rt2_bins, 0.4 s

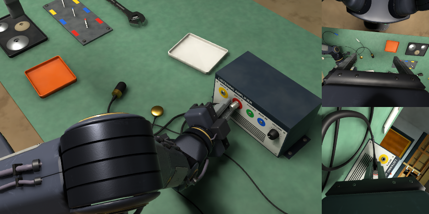R 614 -275 62, 94 27 -22, 1 61 79, 11. L 309 -10 374, 0 0 -100, 0 100 0, 110. Camera 208 -580 690, 36 51 -78, 77 -63 -5

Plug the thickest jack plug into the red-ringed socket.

0 128 129 128 128 128 128 194 128 128 128 128 128 128 0
